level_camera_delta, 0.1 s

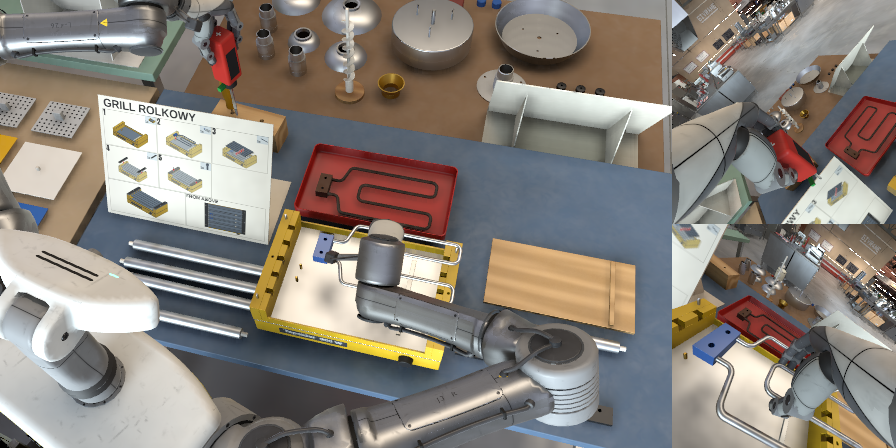R 36 1113 637, -6 100 4, 24 -2 97, 51, tips 13 17 134, 25 84 135, 7 84 135, -11 85 132. L -247 801 914, 0 100 0, -55 0 -83, 36, tips 14 -24 134, 26 -75 135, 7 -76 135, -11 -47 60. Base. Camera 1280, -3 84 54, 100 4 0

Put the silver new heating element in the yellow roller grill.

R457501499500499501485t501525495i499485497m500492498r499496499 L500499500500500500485t505464487i498517495m500519492r500501500 B500500500
